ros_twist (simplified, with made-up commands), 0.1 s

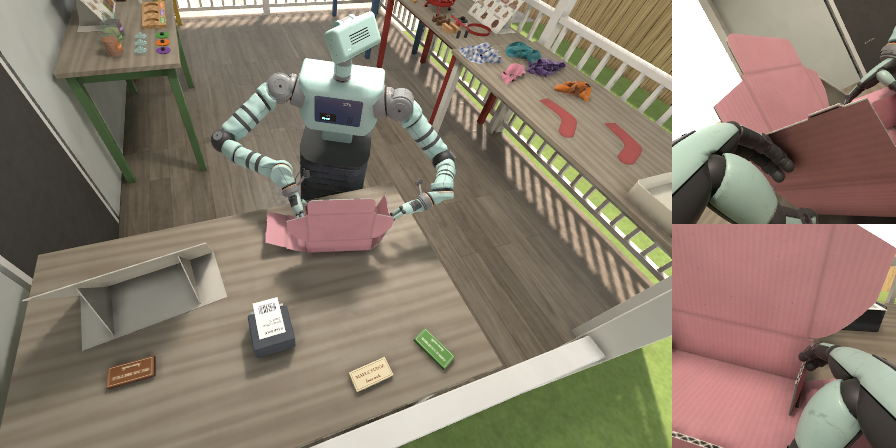R 498 -38 862, 0 64 -76, 100 5 4, 81, tips 13 -31 88, 18 110 89, 3 111 91. L 485 256 914, 10 -56 -82, -71 53 -46, 36, tips 13 -15 104, 18 -63 105, 4 -64 105. Base. Camera 1263 75 1839, -61 -2 -79, -12 99 7

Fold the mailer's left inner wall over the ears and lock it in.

right_twist: {linear: {x: 0.000, y: 0.000, z: 0.000}, angular: {x: 0.00, y: 0.00, z: 0.00}}
right_gripper: {position: 0.081}
right_thumb: {thumb_x: 0.000, thumb_y: 0.000, thumb_z: 0.000}
right_index: {index_x: -0.011, index_y: -0.007, index_z: 0.003}
right_middle: {middle_x: 0.000, middle_y: 0.000, middle_z: 0.000}
left_twist: {linear: {x: 0.020, y: -0.071, z: 0.039}, angular: {x: 0.13, y: -0.37, z: -0.54}}
left_gripper: {position: 0.037}
left_thumb: {thumb_x: 0.000, thumb_y: 0.000, thumb_z: 0.000}
left_index: {index_x: 0.000, index_y: 0.000, index_z: 0.000}
left_middle: {middle_x: 0.000, middle_y: 0.000, middle_z: 0.000}
cmd_vel: {linear: {x: 0.000, y: 0.000}, angular: {z: 0.00}}
